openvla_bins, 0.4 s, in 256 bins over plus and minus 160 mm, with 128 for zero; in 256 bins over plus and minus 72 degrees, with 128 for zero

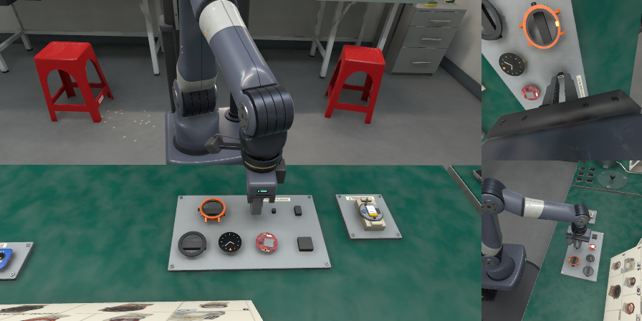R 30 88 612, -3 73 69, -4 -69 72, 13. Camera 513, 4 -73 -68

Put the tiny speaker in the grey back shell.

149 113 113 128 128 128 23
